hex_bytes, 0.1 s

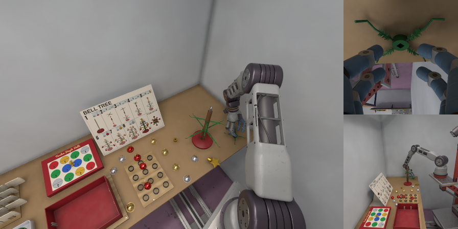R 413 890 582, 26 85 -46, 87 0 50, 45, tips 18 -31 147, 18 31 147, -18 31 147, -18 -31 147. Base. Camera 939, 0 78 63, 100 0 0

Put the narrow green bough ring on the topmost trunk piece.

7FF7FD867800800800AEF8008278008007D98008007DF800800821800800800800
